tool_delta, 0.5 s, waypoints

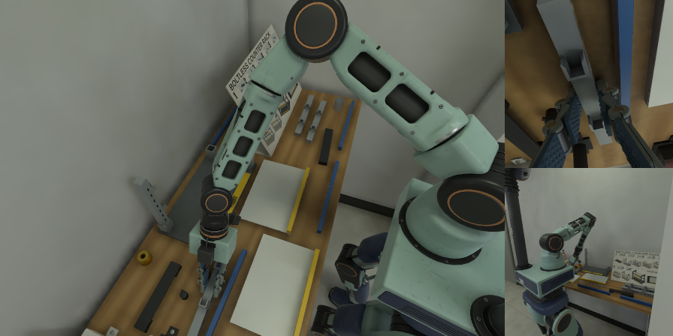R -124 739 202, -13 90 -41, 95 0 -30, 21. Base. Camera 1564, -2 79 62, 100 3 0

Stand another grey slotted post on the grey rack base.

R481500438500500501479 B500500500
